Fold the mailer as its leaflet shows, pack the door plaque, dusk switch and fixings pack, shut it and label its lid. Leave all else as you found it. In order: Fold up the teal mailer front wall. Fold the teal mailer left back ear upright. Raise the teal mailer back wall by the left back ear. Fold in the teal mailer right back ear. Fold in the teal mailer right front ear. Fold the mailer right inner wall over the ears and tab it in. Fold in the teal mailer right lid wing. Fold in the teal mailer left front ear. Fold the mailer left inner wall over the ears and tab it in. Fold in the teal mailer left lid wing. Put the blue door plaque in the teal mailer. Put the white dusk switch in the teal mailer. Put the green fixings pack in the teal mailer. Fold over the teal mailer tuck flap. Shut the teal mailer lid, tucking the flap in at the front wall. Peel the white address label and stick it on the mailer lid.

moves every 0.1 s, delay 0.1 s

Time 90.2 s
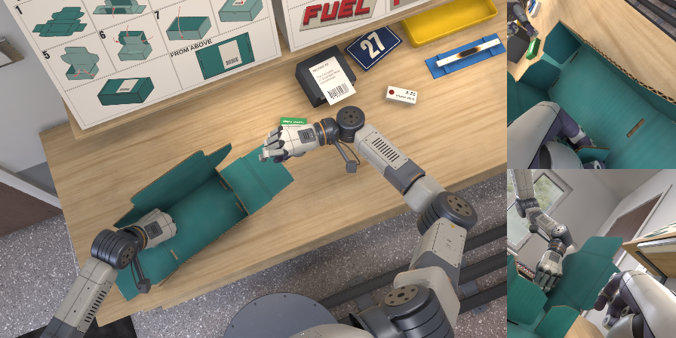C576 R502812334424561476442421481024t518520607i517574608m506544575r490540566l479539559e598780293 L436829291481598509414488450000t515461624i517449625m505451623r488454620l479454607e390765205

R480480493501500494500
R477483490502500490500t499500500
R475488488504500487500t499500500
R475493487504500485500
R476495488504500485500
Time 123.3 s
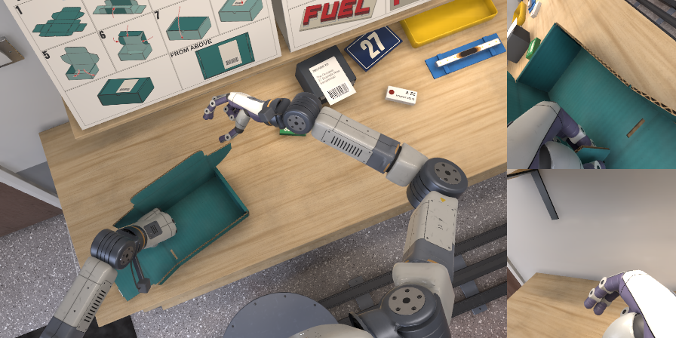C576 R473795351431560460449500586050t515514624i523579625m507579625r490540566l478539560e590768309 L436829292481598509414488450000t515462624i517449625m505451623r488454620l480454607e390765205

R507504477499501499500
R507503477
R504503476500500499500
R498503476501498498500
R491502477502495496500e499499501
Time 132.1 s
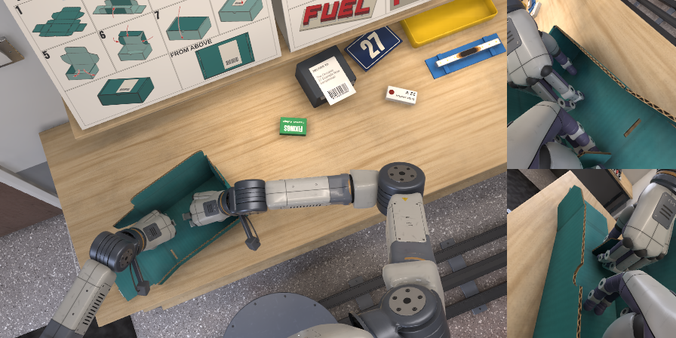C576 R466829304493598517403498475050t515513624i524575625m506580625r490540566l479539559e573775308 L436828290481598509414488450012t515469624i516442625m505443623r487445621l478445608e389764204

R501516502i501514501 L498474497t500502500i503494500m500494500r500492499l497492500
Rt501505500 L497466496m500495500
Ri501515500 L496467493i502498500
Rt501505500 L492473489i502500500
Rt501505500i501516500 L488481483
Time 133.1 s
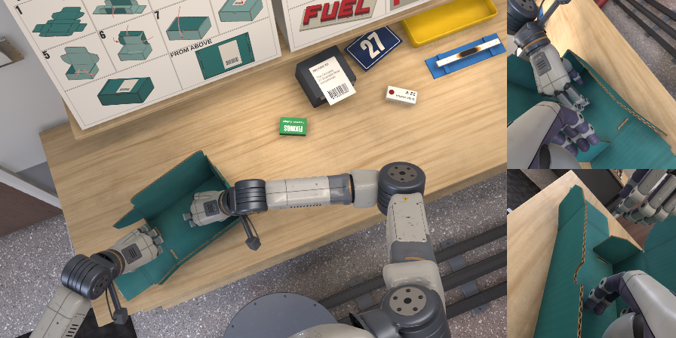C576 R467829304494598517403498475049t515514624i523577625m506580625r490540566l479539559e573775308 L428808275481598509414488450035t515479624i521428625m505428625r487427621l473426609e382751187

hold
Ri502518500
hold
Ri502518500
Rt501504501
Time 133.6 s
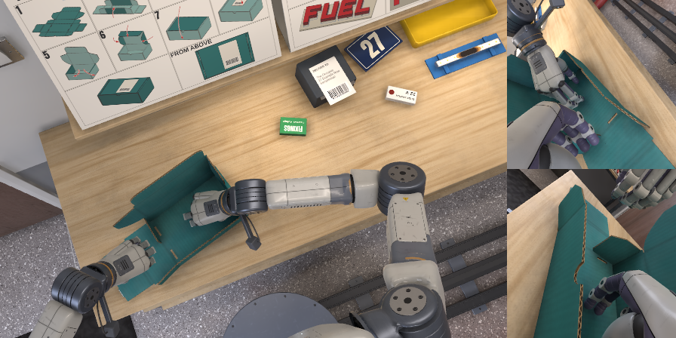C576 R467829304494598517403498475049t515515624i524578625m506580625r490540566l479539559e573775308 L426807270481598509414488450035t515479624i521428625m505428625r487427621l473426609e381749182

R499515502i502519500 L497502502
L496503502
Rt500504500
Rt500506499i500498500m500498500r500500499
Rt500515498i499488500m500494499r500501498l500501498
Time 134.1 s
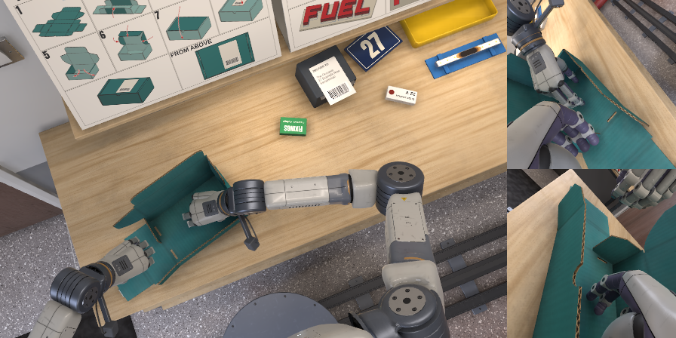C576 R466829304495598517403499476057t515514625i524591626m506580625r490540566l479539559e573775308 L425807270481598509414488450035t515479624i521428625m505428625r487427621l473426609e381749182

Rt501526494i498481499m500489497r500500497l501500497
Rt503535491i498477498m500486496r500500497l501501497 L498501502
Rt503527492i499477498r500500497l501501498 Lt506497500i500495501m499499501
Rt501510497i499477498m500495499r500500497l501501498 Lt531482497i501476499m499486504r500494502l500499500
Rt500500501r500500497l500500498 Lt549462484i503455492m499464503r499477502l496488499
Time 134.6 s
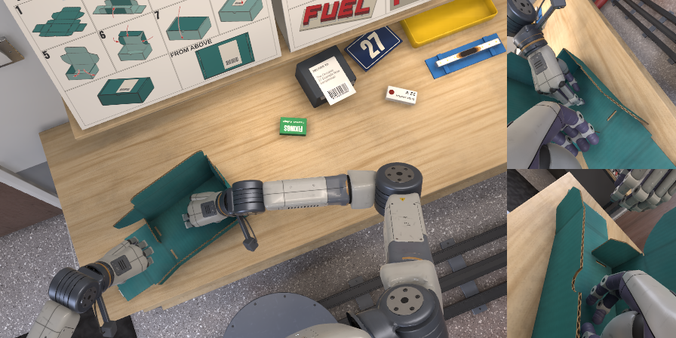C576 R464829303492598516403497475013t517545617i523582624m506564621r490540562l479540556e573776308 L425808270481598509414488450036t518477625i521425626m504427625r487427621l473426609e381749182

Rm500501500r500500497l500500498 Lt546444467i505441476m500433486r497447491l492475494
Rl500500498 Lt518438456i504453474m501436476r496444482l490462484
Rr500501497l500501498 Lt493451464i502476483m501462480r497458480l492467480
Rt500500499 Lt490475480i501491492l496483489
Rt500501499l500501499 Lt494493495i501499499m500497497r499491491l499494494
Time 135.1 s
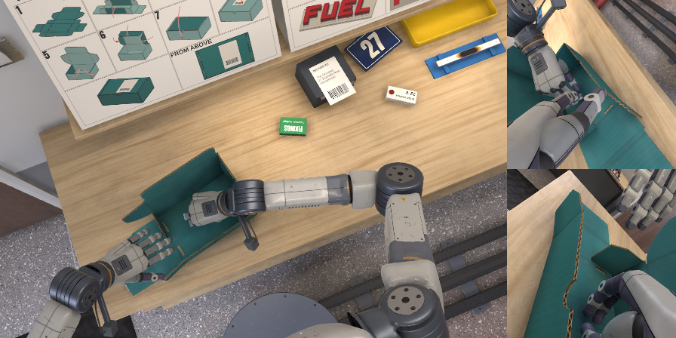C576 R465829304493598517403497475006t517544618i522565622m506565621r490541558l479540552e573776308 L425807270481598509414488450031t564402578i526360601m504353608r483364606l462385593e381749182

Ri500498501r499501499l500501499 Lt496504506i502508507m500527516r500507505l500501501
Lt491512515i502520516m501582511r503556518l503527513
Rr500501499 Lt481517517i502524517m501605472r507597493l512568503
Rr500501499 Lt477517512i501518512m501577443r507589452l516576472
Lt481511504i501509505r505546439l510550451
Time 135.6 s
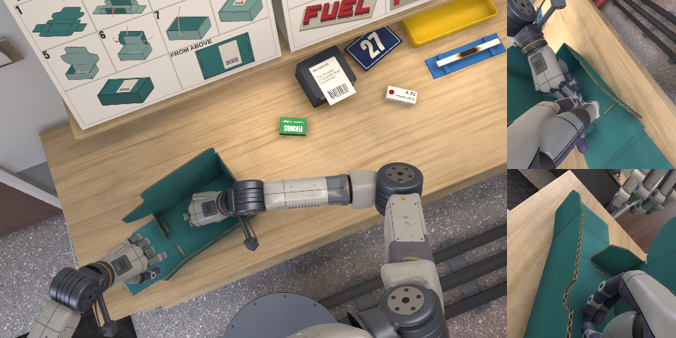C576 R465829304493598517403497475005t517545618i522565623m506565621r490542557l478542551e573776308 L425808270481598509414488450000t547413592i529380616m505449604r486438612l472431603e381749182

Rr500501499 Lt489505501i500508504l506514462
Lt497502500m500500493l503499484
Lt500502501m500499495r500500497l501499495
Rt498470507i502516503m500514504r500498510l501497508 L498504496501497496500t501502500
R505515503i503519503 L495507489502493491500m500499498
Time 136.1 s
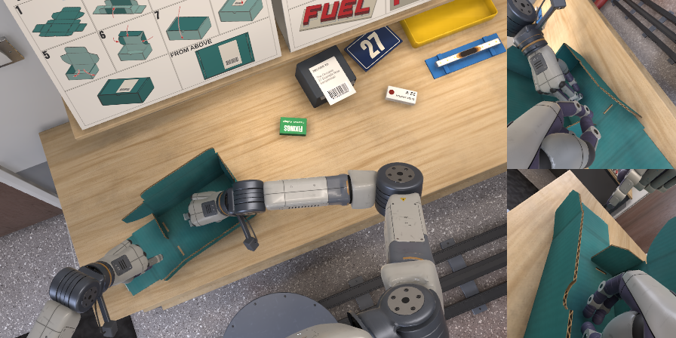C576 R465829304493598517403497475006t517544618i522565623m506565622r490543556l478542551e573776308 L425808270481598509414489450000t533421594i529390621m505460565r490462559l478462555e381749182

Ri503522503 L495506489502494492500t500501500
R504516502t499480503i503523503r500500502
Rt500479502i503524502r500500501
Rt500478502i504526502
Rt501478501i504527501
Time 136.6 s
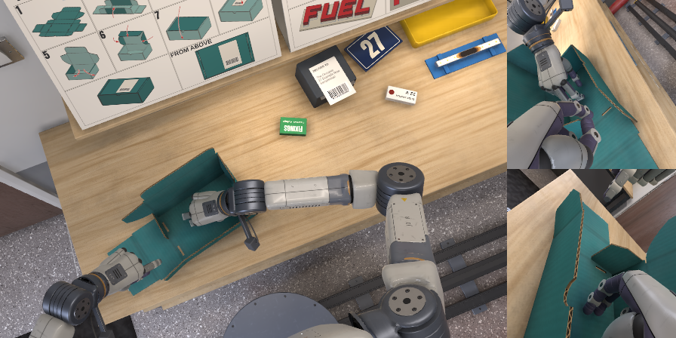C576 R466829304494598517403498475036t514523623i523571624m506579625r490540566l479539559e573775308 L424809267489599511417497444000t533422595i529390622m505460564r490462559l478462555e382747175

Rt501481501i504526501 L498502501500499499500
R502517501t502484500i503527500 L496503499500498497500
R502516501t503490500i503527500 L494507493500495493500
Rt503495500i503527500 L492510486502491488500
Rt503500500i503527499 L491512480503488485500
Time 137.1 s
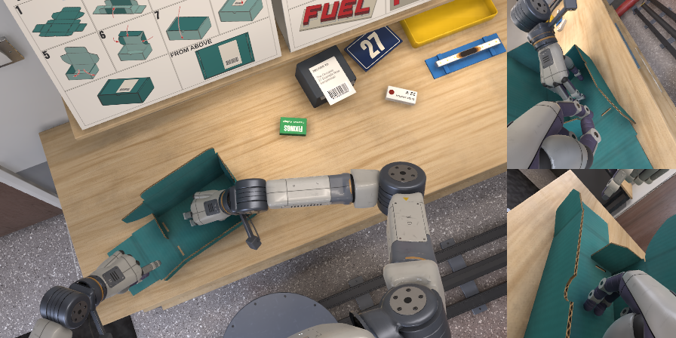C576 R467829304493598517403498475058t514503624i523575625m506579625r490540566l479539559e573775308 L424810265494599511420502440000t533422595i529390622m505460564r490462559l478462555e382746173

Rt502503500i503527499 L490513478503487484500
R499516500t502505500 L495515477503487486500
R499515500t502507500i503523498 L504519476502487490500
Rt502509500i503517498 L517524475501488494500
Rt503512501i502504499 L527528474500489497500
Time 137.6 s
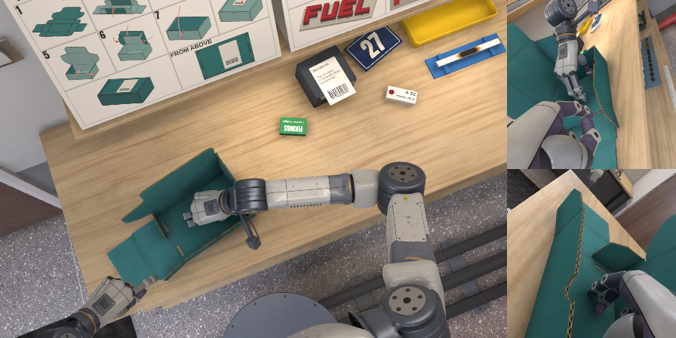C576 R466829304495598517403499475071t514503624i526600624m506579625r490540566l479539559e573775308 L424818252513598517438521425000t533422595i529390622m505460564r490462559l478462554e384739159

Rt503514501i501496501 L531526483501491499500
R500514501t503516501i500491502 L529522500502493499500
R500515501t504518500i500487502 L526519513503495498500
Rt504520500i499483502 L517515515502497498500
Rt504523499i499479502 L502509513501500498500
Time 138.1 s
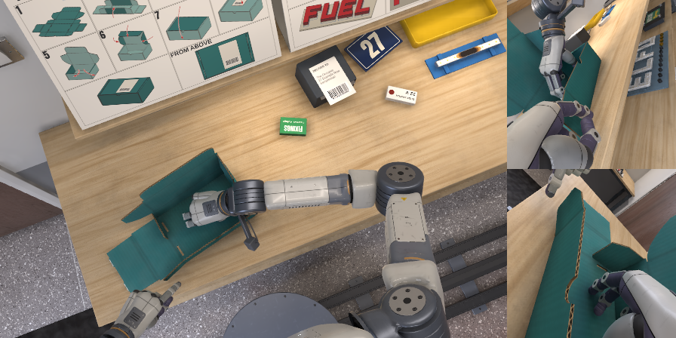C576 R466829304495598518403499476071t514503624i526600624m506579625r490540566l479539559e572775308 L439829249514597522449526418000t533422595i529390622m505460564r490462559l478462554e386745158

Rt505525499i498475501 L488504511501502499500
Rt505525498i498473500 L482501511501503500500
Rt506521498i498472499 L481502514501504500500
Rt505518498i498474498 L480501519501505499500
Rt505511499i499477498 L482501524502506498500
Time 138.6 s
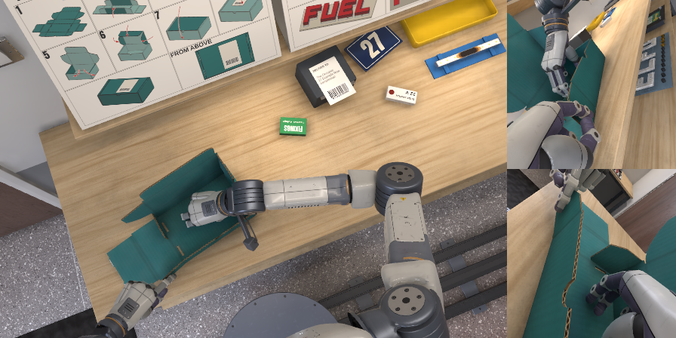C576 R465829304493598517403498475044t515522624i524585625m506579625r490540566l479539559e572775308 L433830255516596523446528421000t533422595i529390622m505460564r490462559l478462554e384746163

Rt504505499i499478497 L485500527502507498500
Rt503500500i499482498 L491500530502507498500
R506517502t503497501 L496500532502506498500
Rt503494502i500494500 L503501532502506498500i498498499
Rt503491502i500497501 L508502531502507498500
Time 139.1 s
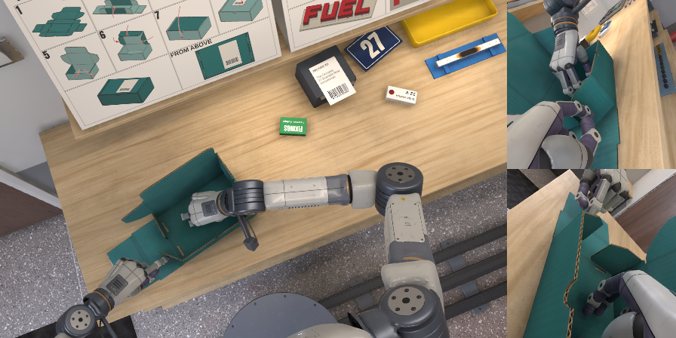C576 R465829304493598517403498476030t516528622i523568623m506579625r490540566l479539559e573776308 L429830268522595524438533429000t533422595i530392622m505460564r490462559l478462554e386756169

Rt503489502i500500501 L515503526502507498500
Rt502487502i501503501 L520503523502507498500
Rt502484502i501506502 L525503516502507498500i499498499e504512520
Rt502482502i501509502 L528503510502508498500i500497499
Rt502479502i502511502 L529503502502508498500
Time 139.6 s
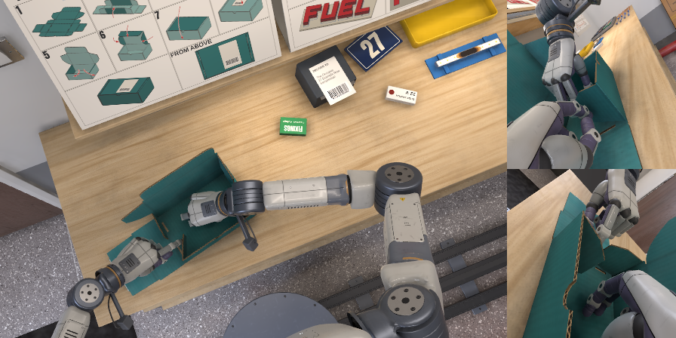C576 R465829304494598517403498475031t516526623i523567624m506579625r490540566l479539559e572776308 L438831279528593525430537439000t533422595i527391621m505460564r490462559l478462554e389765181

Rt502478502i502513502 L528504495502508498500
Rt502477501i502515502 L519503494501506498500
Rt502475501i502517502 L507502498i501499500
R505517502t502475501i502519502 L492501504499498500500i501501500
Rt502477500i502521502 L480499508498495502500
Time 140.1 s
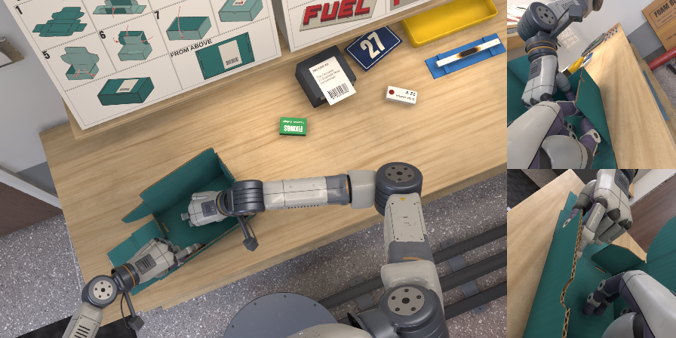C576 R465829304494598518403499475042t515517624i523570624m506579625r490540566l479539559e572776308 L447831277533591524426541446000t532422595i528389621m505460564r490462559l478462554e391768183

Ri502521502 L469498507497493503500i501501500
R504517502t503486499i502521501 L466497501497493504500i501501500
Rt502498500i503521501 L468498491496493504500
Rt499509501i503522501 L471497484496493504500
Rt499512501 L471488480497495503500e490473478
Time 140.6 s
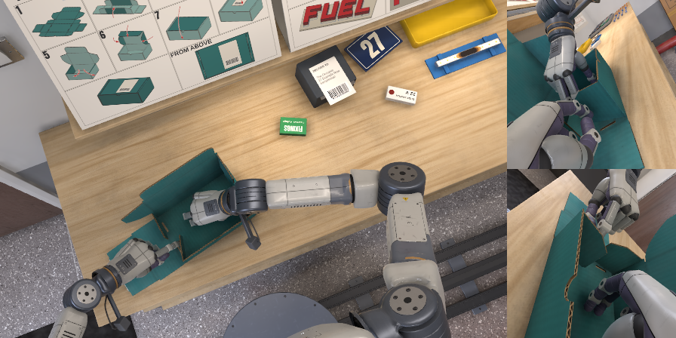C576 R466829304493598517403498475064t517498624i523575625m506579625r490540566l479539559e573775308 L433830276525594523431534436000t533422595i529391621m505460564r490462559l478462554e388763180

R501516501t498515501i503523500 L470476481
Rt499515500i503523500 L471473488497503504500
Rt499515500 L474479496493508507500
R498516500t500515499i504523499 L476486501490512510500
Rt501512499 L477488503489512511500
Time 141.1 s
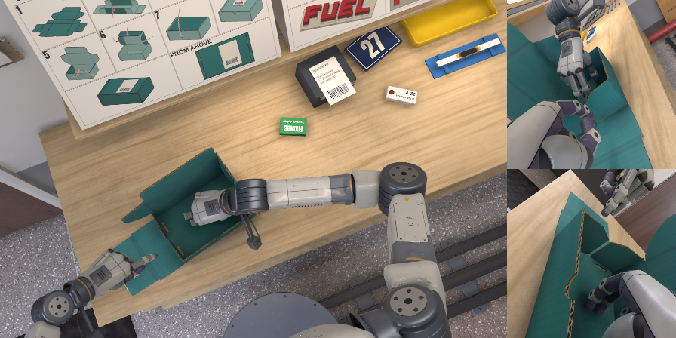C576 R467829304494598517403498476052t514511625i523577625m506579625r490540566l479539559e574775308 L420819269517597515426523437000t533422595i529391621m505460564r490462559l478462554e383751173

R499515500t502510499i504522499 L483492502492508508500
R499515500i504523499
Rt501503500 L496501501
Rt501500500 L497501502500501500500
Rt501498501
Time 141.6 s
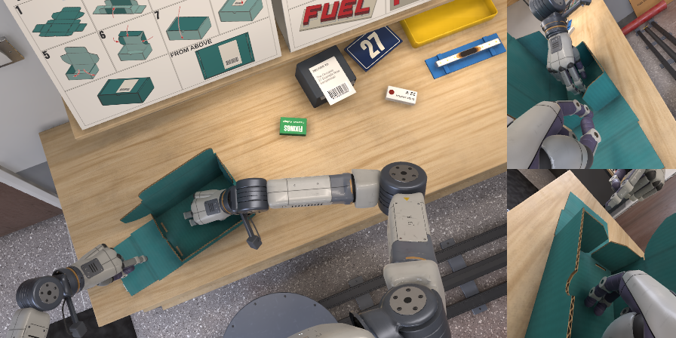C576 R467829304493598517403497475044t515521624i524583626m506579625r490540566l479539559e574775308 L415816269509599506419510443000t533422595i529391621m505460564r490462559l478462554e382749178

Rt501497501i503517499 L498502502
Rt501495501i502515499 Lt500500501i500500501
Rt502495501i500497500 L498502501t499511512i496500501m500500501
Rt503495501i497485501 Lt495536527i491502502m500499504r500500502l500500501
Rt503495501i497482501 Lt490562530i489504502m501498507r500499503l501500502
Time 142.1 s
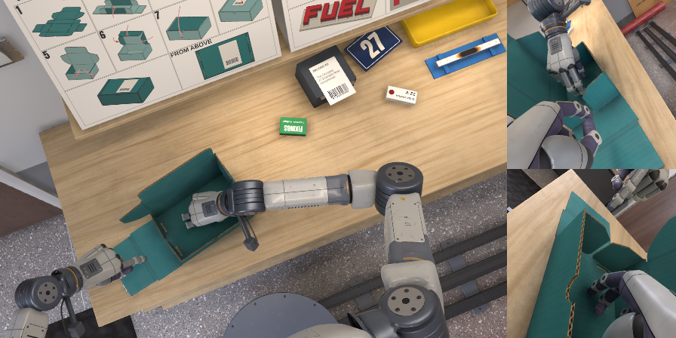C576 R465829304495598517403499475056t513517624i527598625m506579625r490540566l479539559e573775308 L414816268509599506418510443000t533427601i527390622m505460564r490462559l478462555e382749178

Rt504496501i497479500 Lt487570519i492504502m501499506r500498506
Rt505496501i498478500 Lt486556504i494503501m500497507l501499504
Ri498479499 Lt491534496m500498504
Ri499481499 Lt495516496
Ri499483498 Lr500499501
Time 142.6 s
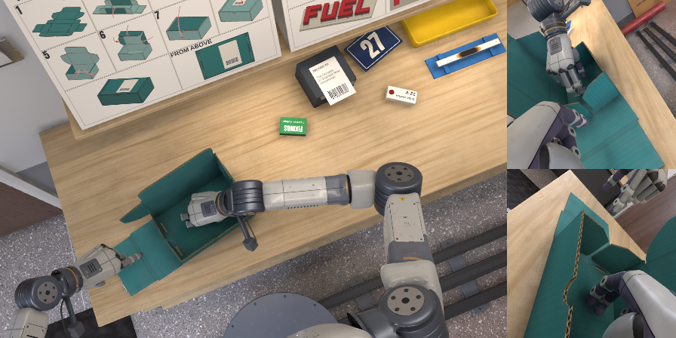C576 R465829304494598517403498475050t514515624i523582625m506579625r490540566l479539559e572775308 L414816269509599506418511444067t516508624i515394624m506457574r490460565l479461559e382749178

R506511503t505496501i500487499 L500502502t499488501i500509502
R504501502500500499500i500491499 L499505502t500484499i500511502
R504494502500501501500i500498500 L499508501t500485497i500513501
R509494502500502501500t504494500i500504501 L499509500t500490491i500511494
R514497502500502500500t499500499i501510501 L499509499t501488484i500510490
